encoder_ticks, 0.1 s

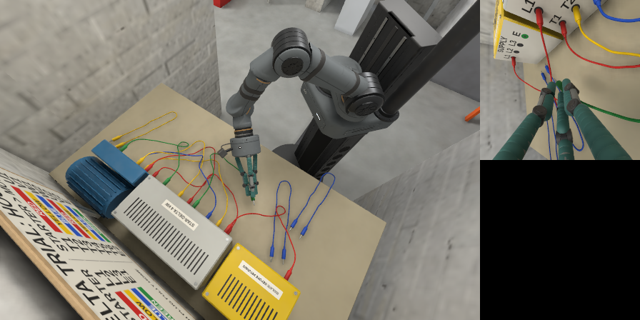R joints -79 93 54 104 -94 -73 -105, 466 303 98, 5 82 -58, 85 -33 -41, 16. Torso joints 815. Base. Camera 586 518 831, -13 -43 -90, -97 25 3
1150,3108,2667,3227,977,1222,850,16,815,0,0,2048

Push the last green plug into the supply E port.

1095,3145,2570,3308,1048,1264,870,0,815,0,0,2048
